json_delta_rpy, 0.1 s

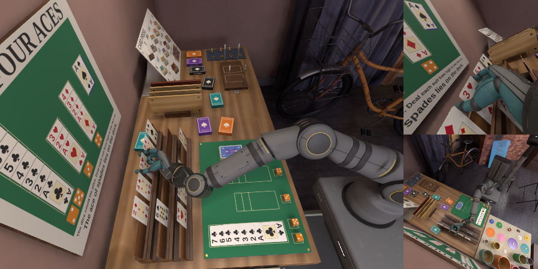R 764 -136 956, 98 0 -21, 0 -100 0, 33, tips 13 8 105, 12 71 106, 5 37 61. Base. Camera 560 235 1524, 1 -64 -77, -100 4 -4

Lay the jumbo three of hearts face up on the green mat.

{"arm": {"position": {"x": 1.0, "y": 0.6, "z": -0.3}, "grip": 0.39, "thumb": {"thumb_x": -0.1, "thumb_y": -2.1, "thumb_z": -1.0}, "index": {"index_x": 0.0, "index_y": 1.3, "index_z": 0.0}, "middle": {"middle_x": 0.0, "middle_y": 0.1, "middle_z": 3.0}}}
